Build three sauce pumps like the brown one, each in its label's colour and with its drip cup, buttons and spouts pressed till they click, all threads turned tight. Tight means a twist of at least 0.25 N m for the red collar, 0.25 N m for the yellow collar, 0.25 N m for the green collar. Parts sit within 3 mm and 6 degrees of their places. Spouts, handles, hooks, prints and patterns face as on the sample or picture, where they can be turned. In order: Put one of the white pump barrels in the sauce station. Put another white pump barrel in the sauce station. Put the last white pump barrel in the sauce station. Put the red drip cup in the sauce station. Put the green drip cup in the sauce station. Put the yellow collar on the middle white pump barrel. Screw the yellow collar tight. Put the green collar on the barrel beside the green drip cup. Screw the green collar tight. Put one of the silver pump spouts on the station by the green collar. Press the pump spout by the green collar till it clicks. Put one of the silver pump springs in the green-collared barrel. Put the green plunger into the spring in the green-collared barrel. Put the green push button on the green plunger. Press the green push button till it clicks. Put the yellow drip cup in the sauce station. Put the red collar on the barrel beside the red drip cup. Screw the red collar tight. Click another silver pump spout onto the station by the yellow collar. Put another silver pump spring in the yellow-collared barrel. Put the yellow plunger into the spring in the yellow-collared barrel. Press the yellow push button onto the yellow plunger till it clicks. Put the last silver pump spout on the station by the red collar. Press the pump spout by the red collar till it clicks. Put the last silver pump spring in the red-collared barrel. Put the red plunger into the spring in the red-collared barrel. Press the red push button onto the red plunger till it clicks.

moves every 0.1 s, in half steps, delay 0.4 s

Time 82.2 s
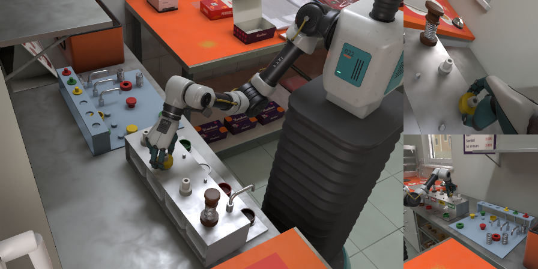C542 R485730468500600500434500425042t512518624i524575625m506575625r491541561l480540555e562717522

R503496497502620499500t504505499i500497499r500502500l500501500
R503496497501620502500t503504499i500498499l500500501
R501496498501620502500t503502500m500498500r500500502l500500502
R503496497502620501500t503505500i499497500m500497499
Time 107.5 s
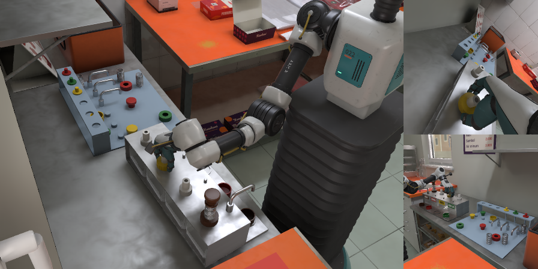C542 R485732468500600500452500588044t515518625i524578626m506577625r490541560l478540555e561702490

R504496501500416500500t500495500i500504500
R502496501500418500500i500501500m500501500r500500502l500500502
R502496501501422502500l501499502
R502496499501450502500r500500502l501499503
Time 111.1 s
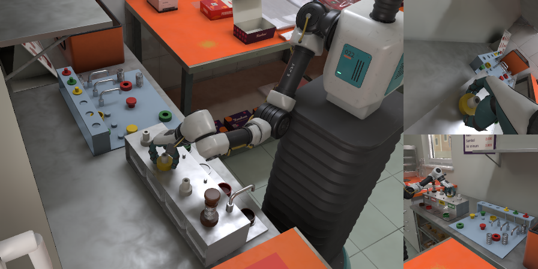C542 R485731468500600499418500557046t507516623i527576625m509579626r490543556l478541551e569709496

Ri499499500l500500502
R502496499t502502500r500500502l501500502
R501498498i500499500
Rt501501500r500500502l500500502
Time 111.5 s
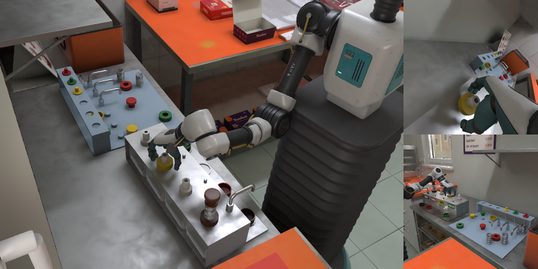C542 R485731468500600499418501558065t513507624i524587625m507586626r490540561l478539555e568709496

Rr500500502l500500502
hold
Rr500500502
R504492501l500500501
R504476501
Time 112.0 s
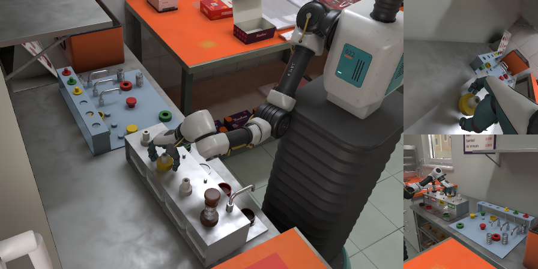C542 R485732467500600499418500558061t514509624i524585625m507585626r490540564l479539558e568709496

R503460503t500499500i500501500
R506454513
R511460532502500499500
R518466562
R521470590
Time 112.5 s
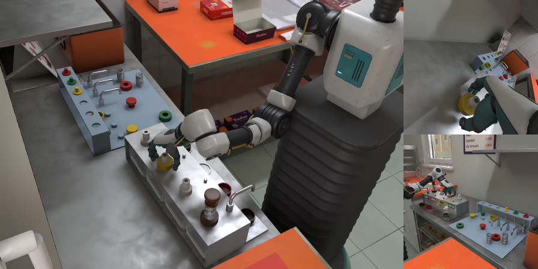C542 R485729468500600499418501558061t515509624i524585625m507585626r490540566l478539560e568708495

R520478605501498502500
R510490609501496502500
R495504607500496500500
R484516604500496500500
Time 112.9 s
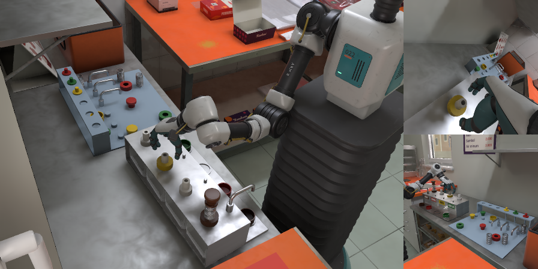C542 R487722476500600500418500558062t514508624i524586625m507585626r490540566l478539560e567712501

R482526603500494500500
R483530601502494499500
R491534600
R496538603502502499500
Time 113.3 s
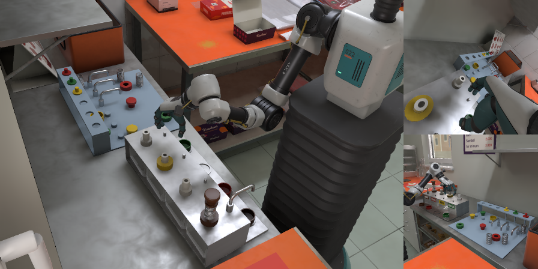C542 R487721499499600499417500556062t514508624i524586625m507585626r490540566l478539560e564718523

R501540599
R501542598502504499500
R500546596
R498550594
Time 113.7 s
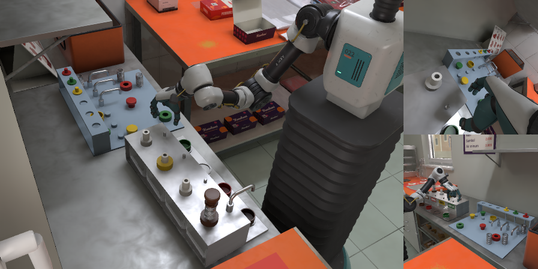C542 R483730522500600500416500554062t514508624i524586625m507585626r490540566l478539560e561716554

R497554590500498500500
R497556584498496501500
R499550563498494501500
R501540539500492500500
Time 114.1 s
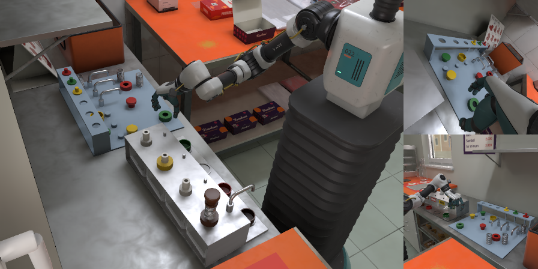C542 R482739540500600501416500555062t514508624i524586625m507585626r490540566l478539560e561700585

R501522518
R499506504501496502500
hold
hold
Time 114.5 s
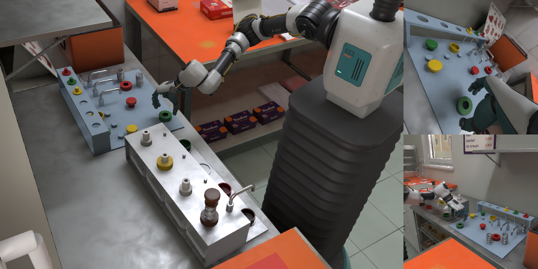C542 R482750556500600500415500552062t514508624i524586625m507585626r490540566l478539560e560683599

hold
hold
hold
R499498498
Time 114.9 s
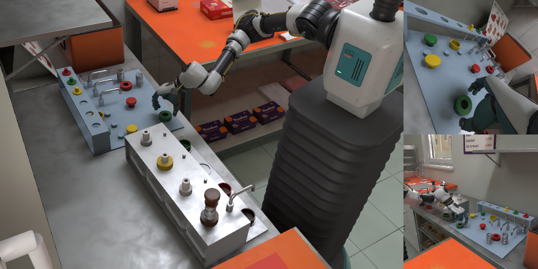C542 R481752557500600500413500550062t514508624i524586625m507585626r490540566l478539560e560682600

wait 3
R499510496
R498524494499500498500t501506500i500494500m500494500
R501532496t501512500i500487500m500488500
R501526498t500502500i500499500m500499499
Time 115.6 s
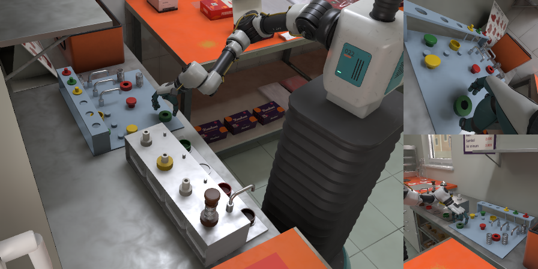C542 R481752557500600500413500550062t514508624i524586625m507585626r490540566l478539560e560682599

R501514498t500509499i500497500m500496499r500500499l501500499
Rt501517497i499493499m499493498r500500497l501500497
Rt502523496i499488499m499488498
Rt501519496r500500497l501500497
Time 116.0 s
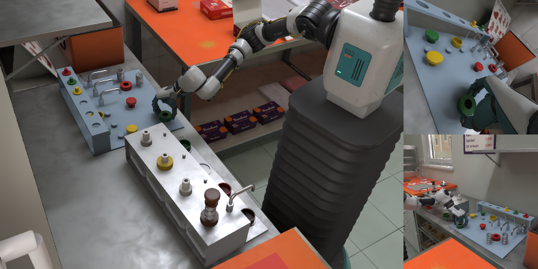C542 R481758557501600500413501550047t515516624i524578625m507578626r490540566l478539560e565692595

Rt501520496i499489498m500488497r500500497l501500497
hold
Rr499500497l500500498
Rl500500498
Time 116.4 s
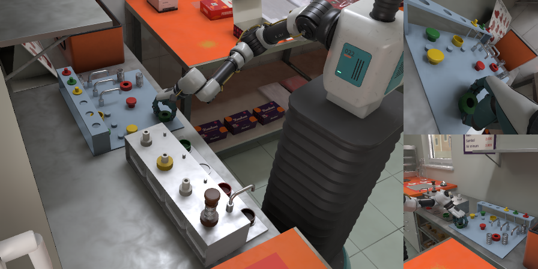C542 R481758557501600500413501550042t515519624i524577625m506577625r491540563l479539557e565693594

Rr500501497l500501498
hold
hold
R500482494502498499500r499501499l500501499
R498466486502494499500
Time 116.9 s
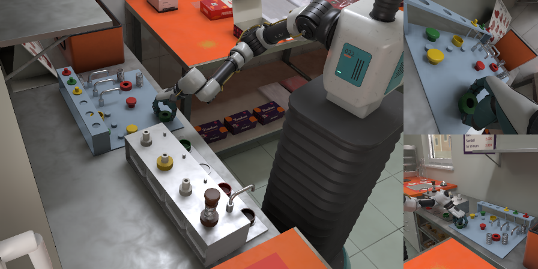C542 R481758557501600500413501550042t515519624i524576625m506576625r490541558l479540553e565693594

R490446463501484502500
R483434440500474500500t501521495r500501499l500501499
R477424421502466499500
R477420413502462499500
R477422411500462500500
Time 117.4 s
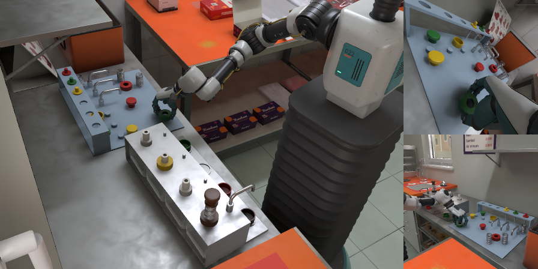C542 R481754555501600501412500548042t515519624i524576625m506576625r490542557l479541552e562689596

R474424408498462499500
R476428407498462499500
R478432402500462500500
R481438397501462502500
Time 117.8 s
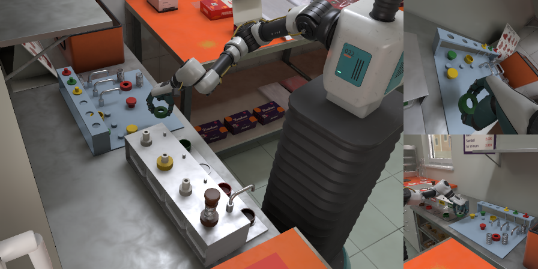C542 R477739540500600501403500525042t515519624i524576625m506576625r490542556l478542551e556691591

R484446392500460500500
R486454392500462500500
R486462394501464502500
R490482413501470502500
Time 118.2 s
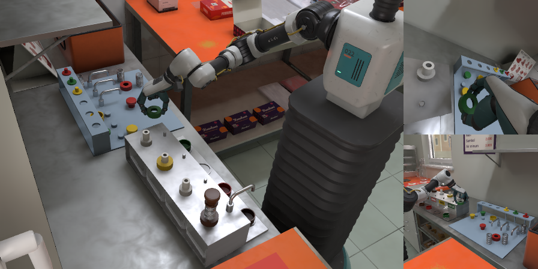C542 R472725521501600501400501499042t515519624i524576625m506576625r490542556l478542551e551703571

R494496437500478500500
R499502467
R501498489499496502500
hold
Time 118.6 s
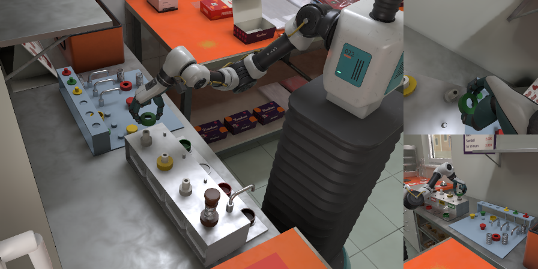C542 R469717499500600501404501473042t515519624i524576625m506576625r490542556l478542551e548709545

hold
hold
hold
hold
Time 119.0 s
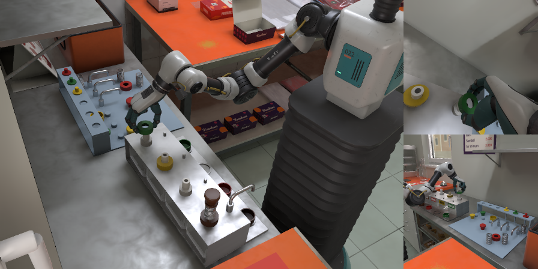C542 R468718493500600501406500466042t515519624i524576625m506576625r490542556l478542551e548710541

R504498501
Rt500521495m501489497r500501500
R504496501
hold
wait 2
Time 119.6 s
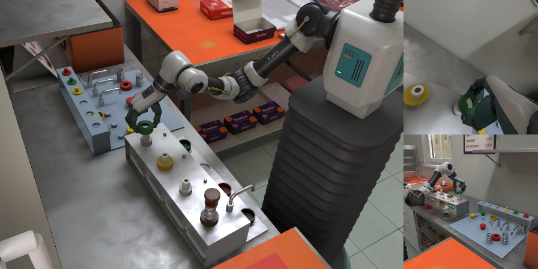C542 R468718493500600500406500466042t515519624i524576625m506576625r490543556l478542551e548710541

R504504499
R504512499499500498500
R504520499
R502522499
R502520499t503521495
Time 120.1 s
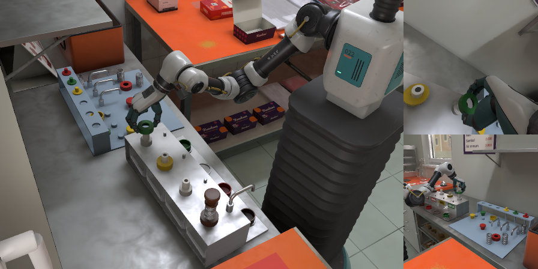C542 R469718493500600500406500466042t514519624i524576625m507576625r490543556l478542551e548710541

R504516499
R504512499
R504512499
R502506499
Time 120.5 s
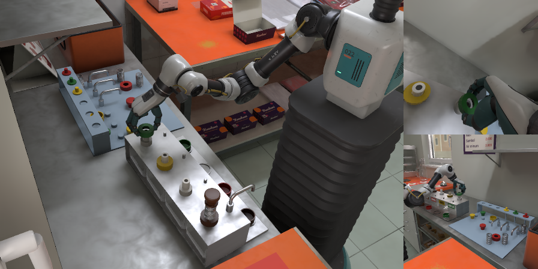C542 R469723493501600500406501466042t514519624i524576625m507576625r490543556l478542551e550711542

hold
hold
R502504499t501516497i498493499m500492498
R502510499t500505500i499498500m500497500
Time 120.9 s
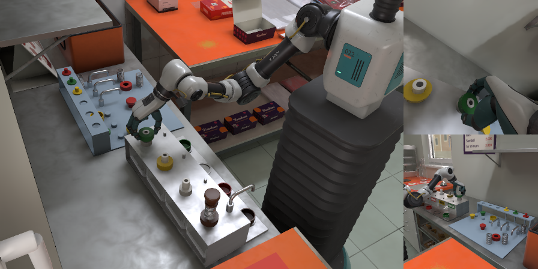C542 R469726493501600500406501466042t515519624i524576625m507576625r490543556l478542551e551712542

R502514499t500501500i500499500m500499500
R502510499501508502500t500501500i500499500m500499500
R502504499501542502500i500499500
R502500499500582500500
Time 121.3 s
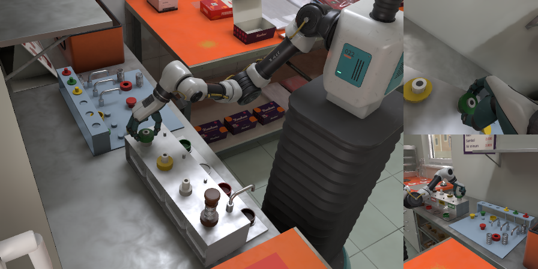C542 R469728493501600500406501466043t515518624i524577625m507577625r490543556l478542551e552712542

R503498497500602500500t501505500i499498500m500498500r500497509l501497509
R503496497502608499500t503511499i499495500m499496499r500497507l501498507
R501496498502610499500t503516497i499492499m499493498r500499502l500500502
R501498498502610499500t503514498r500500497l501500498
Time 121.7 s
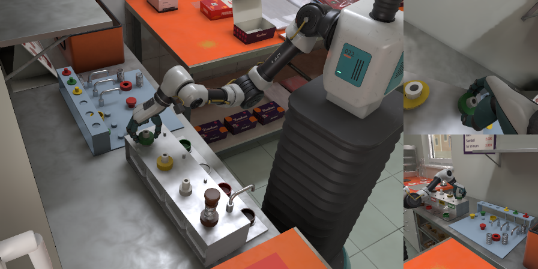C542 R468729493501600500400501493045t514517624i524577625m507577625r490543556l478542551e555714534

R501496498502608501500t503512498i500494499m500494499l501501498
R502496499502594501500t502508499i500496499m500496499l500501499
R502496499500526500500t501503500i500499500m500499500r500500501l499500500
R502496499500448500500t500499500i500501500m500501500l500500501
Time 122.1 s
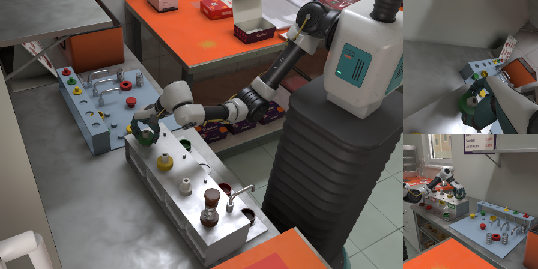C542 R469730493501600500423501563042t513519624i524576625m506576625r490541561l479540556e553710514

R502496501500404500500t500497500i500503500m500503500
R502496501500394500500t500495500i500505500m500505500
R502494499500394500500t501494500i500505500m500506500r500500502l500500502
R502496499499392502500t501496500i500503500m500503500l500499503
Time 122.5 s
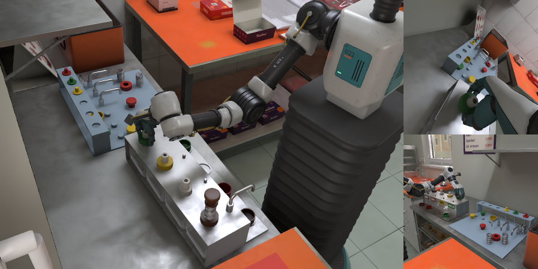C542 R468730493501600500437501578044t514517624i524577625m506577625r490540561l478540555e551707510

R502496499499392502500t501498500r500500502
R504496499500390500500r500500502
R504494499500392500500i500499500r500500502l500500501
R504496499498394499500r500500502
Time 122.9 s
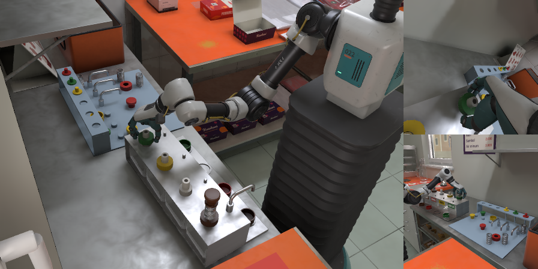C542 R468730493501600501401501514056t514512624i524583625m506583625r490540563l478540557e555714527

R502496499498392499500
R502496499498392499500
R502494499498394499500
R502496501499394498500
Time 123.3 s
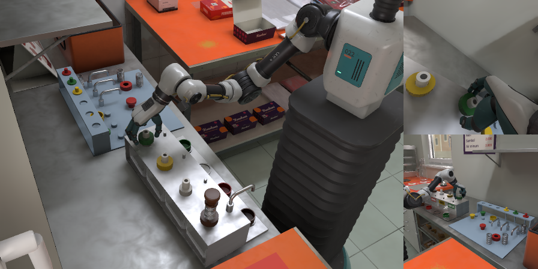C542 R469730493500600502418501442056t514511624i524582625m506583625r490540565l478539559e550710548

R500494500500394500500m501500500
R500494500498392501500t500505500i500495500m501495500
R502496499498394501500
R502496499500404500500t500505500i500495500m500495500
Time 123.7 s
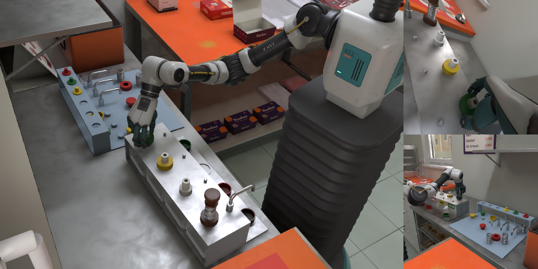C542 R469730493500600501480501402056t515511624i524582625m506583625r490540566l478539559e539700553

R504496499500464500500t501500500i500499500m500499500
R504494499502536499500t501505500i499497500m500498500
R505496505502586499500t501512498i499495499m500495499r500500497l501500498
R505496503500604500500t501515498i499493499m499494499
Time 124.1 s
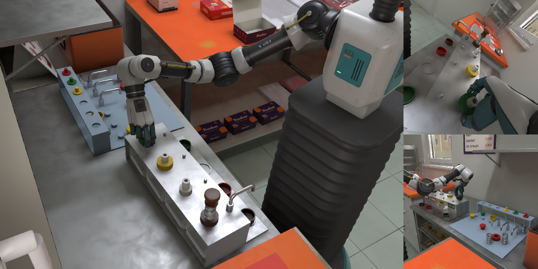C542 R468730493499600500554500416047t515515625i524577625m507577625r490540566l478539559e529690535

R504496501498608501500m499495498r500500497l501500497
R504496499500608500500t503514498i499490499m500492498r500500497
R503496497501608502500t504513498r500500497l500500498
R503496497501608502500t504511499i499491499m500493499r500500497l500500498
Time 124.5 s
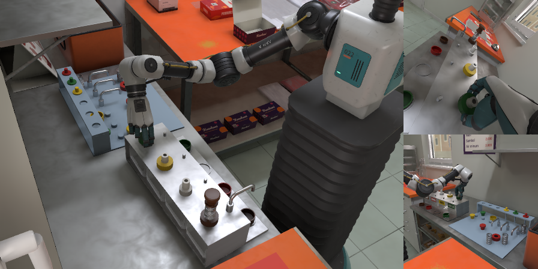C542 R468730493500600501509501400043t514518624i524576625m506576625r490540564l479539558e535696548

R503496497499610502500t504510499i500494499m500495499r500500497l500501498
R504496499501608502500t504507499i500495499m500496499l500501498
R504496499500608500500t504506499i500496499m500497499r499501498l500501498
R503496497502610499500t504504500i499497500m500498500r499502500l500501499
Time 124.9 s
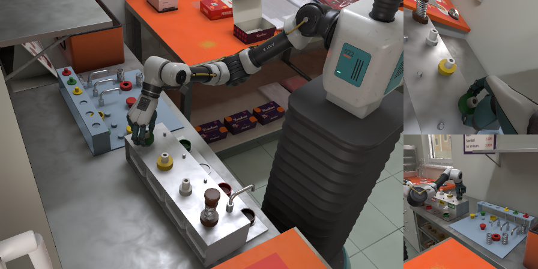C542 R468730493500600501438501421043t513518624i524576626m506575625r490540560l479539555e546705554

R503496497502610501500t503503500l500500501
R503496497502610501500t503507499i499494499m500496499
R504498499502608499500r500501500l501500500
R504496499502608499500r500501499l500500499
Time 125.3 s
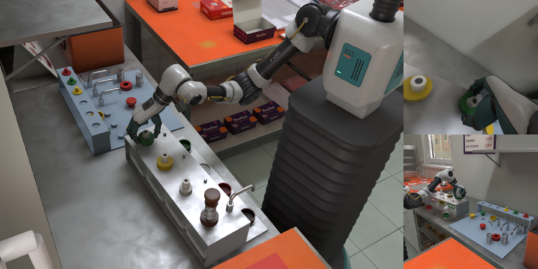C542 R468730493501600500401501485044t514517624i524576625m506576625r490541558l478541552e554714536

R504496499502608499500t502508499
R503496497502608499500t502511499i499493499m500495499r500500499
R503496497502556499500t501505500i500497500m500497500
R503496497502474499500t500499500i500501500m500501500r500500501
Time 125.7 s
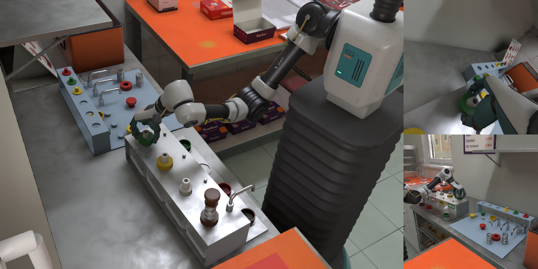C542 R468730493501600499418501557043t515517624i524576625m506576625r490542558l478541553e554711516

R504496499502416499500t501497500i500502500m500502500r500500501
R504496499502396499500t501495500i500504500m500504500
R502496499501392502500t500495500i500505500m500505500r500500502l501500502
R502496499501392502500m500504500r500498503l501498503
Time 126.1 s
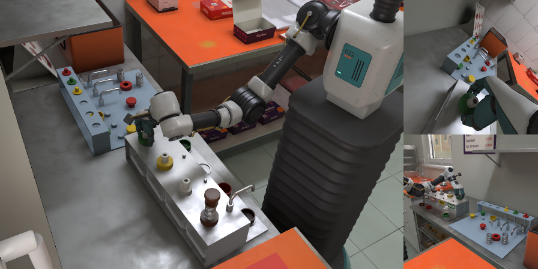C542 R468730493501600499442501582044t515517624i524577626m506576625r490542558l478541552e550706509

R502496501500392500500i500502500r500498504l501498503
R502494499500394500500r500499504l501498503
R502496499498392501500r500500504l500500502
R504496499498392501500r500500502l500500502
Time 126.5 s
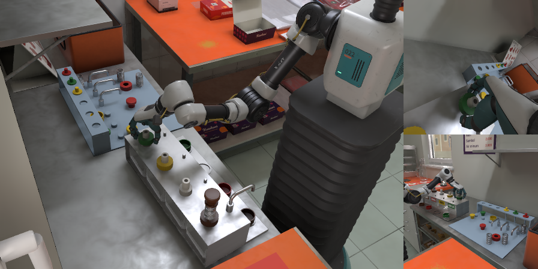C542 R468730493501600501402500521055t515512624i524582625m506582625r490542560l479540554e556714525

R504496501499392498500r500500502
R502496501499394498500l500500502
R500496500498394499500
R500496500498394499500
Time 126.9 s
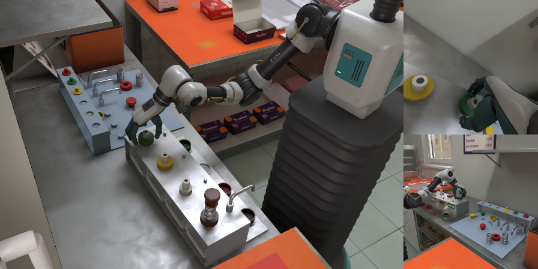C542 R469730493500600501415500448056t515511624i524583626m506582625r490541565l479538558e551711547

R500494500499394498500
R500494500500392500500t500501500i500499500m500499500
R502496499498394501500t500505500i500495500m500495500
R502496499500398500500
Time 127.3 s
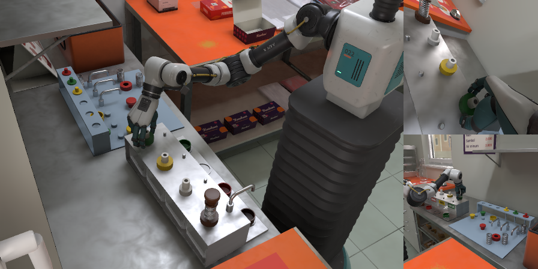C542 R469730493500600501473501404056t515511624i524583626m506582625r490541566l478538559e540701554

R504494499500420500500t500505500i500495500m500495500
R506494498500456500500t500501500i500499500m500499500
Rt500505499i500498499m500498499r500500499l501501499
Rt500511499i500496500m500496499r500500497l501501498
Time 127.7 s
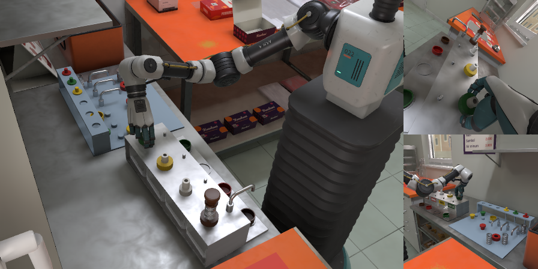C542 R468730493499600500545501411049t515515624i524579626m506579625r490541566l478538559e529691537

R504496501500500500500t501514498i499494499m500494498l501501497
R504496499m500495499r500500497
Rt501515498i499492499m500493499r500500497l500500498
R504496499500504500500r500500497l500500498
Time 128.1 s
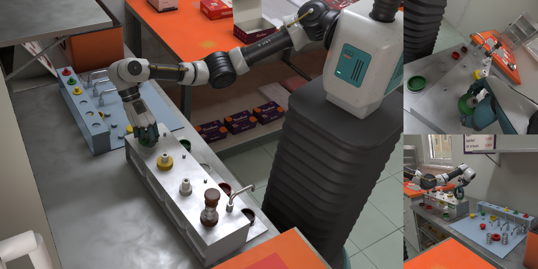C542 R468730493499600500561500421044t515516624i524576625m506576625r490541565l479539558e527687531

R502496499501534502500r500500497l500500498
R502496501501572502500t501512498i500495499m500496499r500500497l500501498
R504496501500594500500t501509499i500497500m500497500l500501498
R504496501500604500500t501506500i500498500m500498500r500501498l500501498
